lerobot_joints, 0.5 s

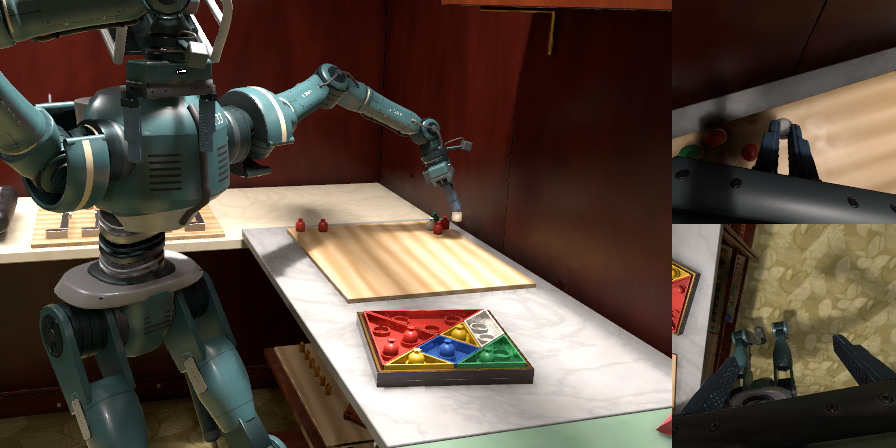R joints 153 46 -118 104 -46 100 -128, 355 -217 399, 0 0 -100, 0 -100 0, 110. L joints 48 113 -94 59 -31 45 -47, 161 820 102, 38 21 -90, 48 -88 0, 11. Torso joints 366. Base. Camera 1242 -884 600, -63 73 -27, 75 66 3
{"right_j1.pos": 152.9, "right_j2.pos": 45.6, "right_j3.pos": -118.4, "right_j4.pos": 104.4, "right_j5.pos": -45.7, "right_j6.pos": 100.2, "right_j7.pos": -128.2, "right_grip.pos": 100, "left_j1.pos": 48.1, "left_j2.pos": 112.9, "left_j3.pos": -93.5, "left_j4.pos": 59.0, "left_j5.pos": -31.0, "left_j6.pos": 44.7, "left_j7.pos": -46.7, "left_grip.pos": 10, "t1.pos": 365.6, "forward.pos": 0.0, "left.pos": 0.0, "turn_left.pos": 0.0}

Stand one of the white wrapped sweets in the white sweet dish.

{"right_j1.pos": 152.8, "right_j2.pos": 45.6, "right_j3.pos": -118.4, "right_j4.pos": 104.4, "right_j5.pos": -45.7, "right_j6.pos": 100.2, "right_j7.pos": -128.2, "right_grip.pos": 100, "left_j1.pos": 46.7, "left_j2.pos": 116.2, "left_j3.pos": -83.8, "left_j4.pos": 80.2, "left_j5.pos": -41.4, "left_j6.pos": 42.7, "left_j7.pos": -50.4, "left_grip.pos": 0, "t1.pos": 366.1, "forward.pos": 0.1, "left.pos": -0.2, "turn_left.pos": 0.0}
